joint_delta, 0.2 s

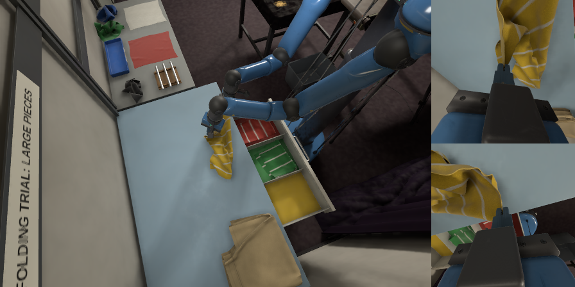R joints -24 19 88 0 -97 25, 546 -13 880, 16 7 -98, -1 -100 -7, 3. L joints -8 32 77 -1 -98 -115, 659 138 941, 21 -2 -98, -82 54 -19, 2. Torso joints 709. Base. Camera 691 596 1826, -5 -41 -91, -98 20 -4

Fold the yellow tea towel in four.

R513487552503486406497 L495484549498492530501 B500500500
